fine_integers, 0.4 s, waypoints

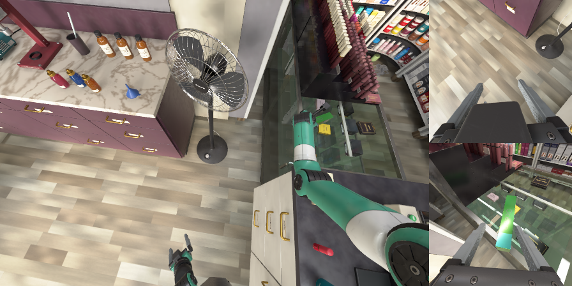R 224 -671 860, -8 -75 -65, -97 22 -13, 67. L 238 199 644, 48 0 -88, 0 -100 0, 80. Base. Camera 243 -39 1523, 29 -26 -92, -67 -74 0
22437,-67115,85955,14619,-19429,8180,6697,23776,19943,64440,30428,-10,7781,8000,0,0,0

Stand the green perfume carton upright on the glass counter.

20439,-69628,80919,14283,-20428,5368,6197,23769,19952,64419,30440,-6,7777,8000,-4,-8,-1
